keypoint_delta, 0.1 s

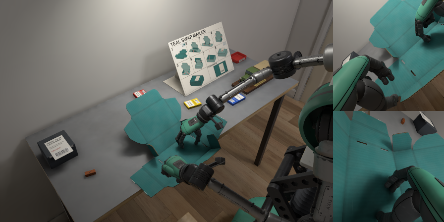R 102 902 824, 0 100 0, -97 0 -23, 48, tips 15 14 124, 23 78 125, 6 76 125, -10 41 60, -22 40 54. L 33 829 603, -13 97 18, 55 22 -81, 27, tips 15 -26 124, 24 -68 126, 6 -67 125, -10 -40 66, -21 -39 59. Base. Camera 919, 0 65 76, 100 0 0

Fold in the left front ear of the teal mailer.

R503514501484501497514501504t501506500i500497500m500500500r500500500l500500500 L502535496497499501502502494t500500500i500500499m500500500r500500499l500500500 B500500500
